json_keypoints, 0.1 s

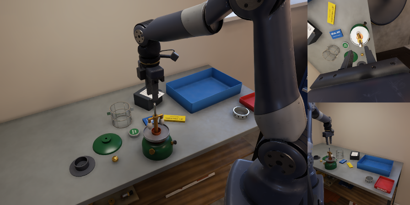R 467 -183 280, 0 0 -100, -70 72 0, 36. Base. Camera 232 449 710, 28 -77 -57, -95 -31 -6
{"arm": {"points": [466.9, -182.9, 399.7, 486.2, -203.3, 279.7, 447.0, -162.9, 279.8]}, "base": [0.0, 0.0, 0.000]}

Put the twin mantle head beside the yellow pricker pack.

{"arm": {"points": [461.0, -179.4, 388.4, 480.2, -200.0, 268.4, 441.4, -159.2, 268.4]}, "base": [0.1, 0.2, 0.000]}
